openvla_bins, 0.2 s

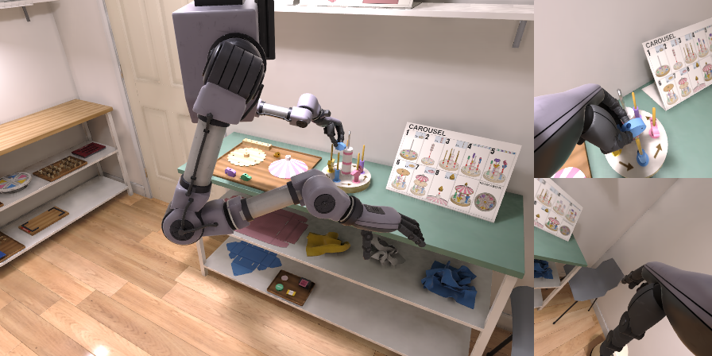R 286 157 834, 39 84 37, 92 -39 -9, 96, tips 15 -12 123, 26 105 124, 5 106 125, -16 106 122, -40 102 103. L 299 -149 1516, 30 92 26, -70 39 -60, 11, tips 15 -33 124, 22 -59 125, 5 -58 125, -12 -43 55, -28 -40 51. Base. Camera 885, -4 -85 -52

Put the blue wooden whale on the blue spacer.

128 128 128 128 128 128 255 128 128 128 128 128 128 128 128 128 128 128 128 128 128 128 128 128 128 128 128 128 0 128 128 128 128 128 128 128 128 128 128 128 128 128 128 128 128 128 128
